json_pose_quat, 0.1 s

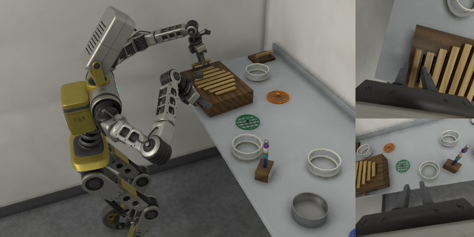R 441 -239 249, 66 6 -75, 9 -100 0, 26. L 593 312 119, 21 4 -98, 15 -99 0, 32. Base. Camera 67 -1477 1174, 16 78 -61, 96 -26 -8
{"right": {"position": [0.441, -0.239, 0.249], "rotation": [0.016, -0.933, -0.043, -0.357], "gripper": 0.026}, "left": {"position": [0.593, 0.312, 0.119], "rotation": [0.010, -0.991, -0.077, -0.106], "gripper": 0.032}, "base": [0.000, 0.000, 0.000]}

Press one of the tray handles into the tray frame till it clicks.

{"left": {"gripper": 0.000}}
